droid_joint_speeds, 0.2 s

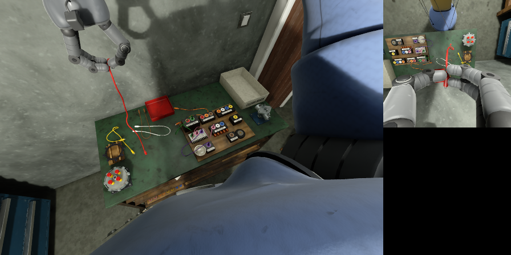R joints 126 21 -93 121 -80 33 109, 548 36 1481, 0 1 -100, 12 99 1, 0, tips 0 -12 160, 15 8 159, -15 12 161. Torso joints 942. Base. Head -24 58. Camera 120 -32 1743, 48 -21 -85, -40 -92 0

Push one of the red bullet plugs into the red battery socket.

[0.00, 0.00, 0.00, 0.00, 0.00, 0.00, 0.00, 1.00, 0.000, 0.000, 0.000, 0.000, 0.000, 0.000, 0.000, 0.000, 0.000, 0.000, 0.000, 0.000, 0.00, 0.00, 0.00]
